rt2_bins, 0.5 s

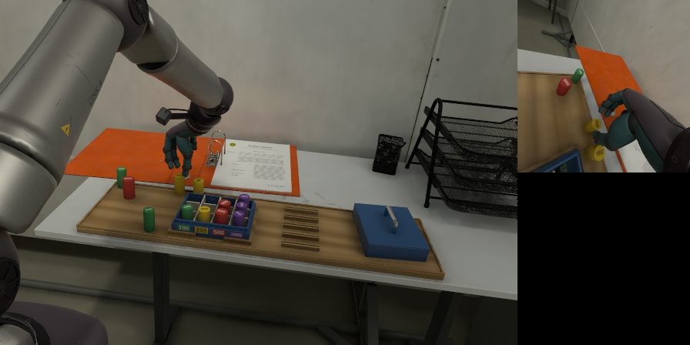R 719 -104 86, 0 0 -100, 80 60 1, 35, tips 15 21 124, 24 71 125, 6 71 125, -10 40 66, -21 39 59. Base. Camera -205 -222 538, 90 -7 -44, -4 -100 8

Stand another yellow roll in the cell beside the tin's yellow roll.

0 128 128 116 128 128 128 163 128 128 128 128 128 128 128 128 128 128 128 128 128 128 128 128 128 128
